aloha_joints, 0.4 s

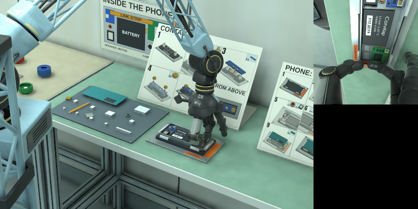R joints 34 52 -14 101 4 33 -30, 498 -484 32, -16 -6 -99, 95 -29 -13, 9, tips 0 -18 157, 30 111 167, 0 14 160, -30 110 167. Torso joints 573. Camera -920 -647 975, 85 19 -49, 24 -97 3
[0.591, 0.905, -0.241, 1.758, 0.070, 0.570, -0.518, 0.06, 0.000, -0.018, 0.157, 0.030, 0.111, 0.167, 0.000, 0.014, 0.160, -0.030, 0.110, 0.167, 0.573]

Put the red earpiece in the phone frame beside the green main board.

[0.592, 0.910, -0.239, 1.758, 0.071, 0.565, -0.518, 0.00, 0.000, -0.016, 0.157, 0.030, 0.111, 0.167, 0.000, 0.012, 0.160, -0.030, 0.110, 0.167, 0.573]
